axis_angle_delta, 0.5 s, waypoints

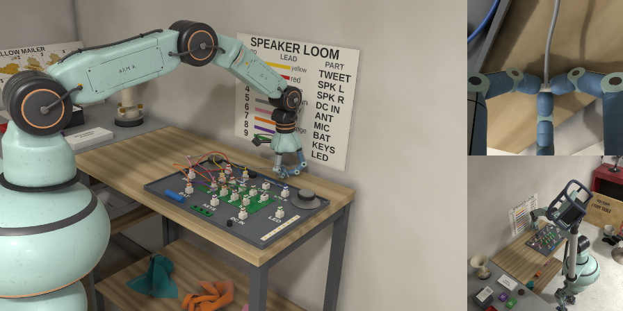R 641 -188 4, 5 -7 -100, 100 8 5, 8, tips 0 -13 131, 11 7 131, -9 5 130. Base. Camera -412 -900 603, 69 61 -39, 67 -74 2

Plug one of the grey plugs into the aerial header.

position: 0.0 0.0 1.9; gripper: 0.0; thumb: 0.0 0.6 -0.4; index: -0.8 -0.7 -0.6; middle: 0.6 -0.4 -0.5
base: 0.0 0.0 0.0
